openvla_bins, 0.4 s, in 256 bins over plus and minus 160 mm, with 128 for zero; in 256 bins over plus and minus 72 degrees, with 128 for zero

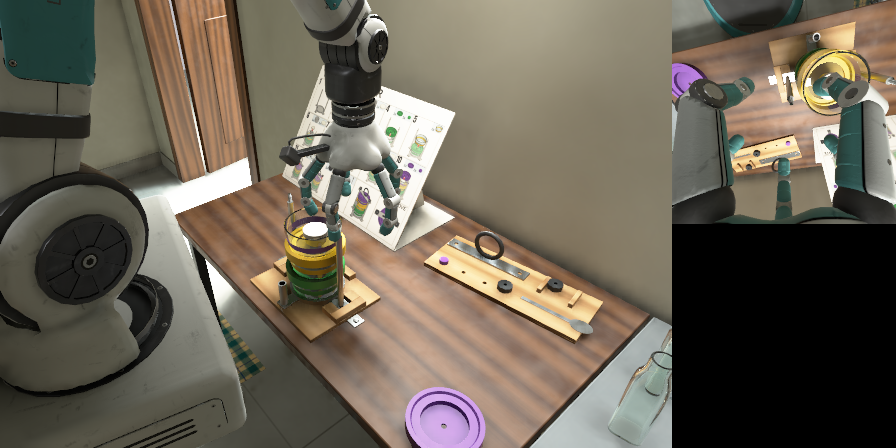R 27 -22 747, 2 82 57, 45 -52 73, 113, tips 0 -65 147, 61 -20 147, 38 52 147, -38 52 147, -61 -20 147. Base. Camera 1384, -3 -82 -57

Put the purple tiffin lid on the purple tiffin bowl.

162 180 83 127 122 124 193 128 128 128 128 128 128 128 128 128 128 128 128 128 128 128 128 128 128
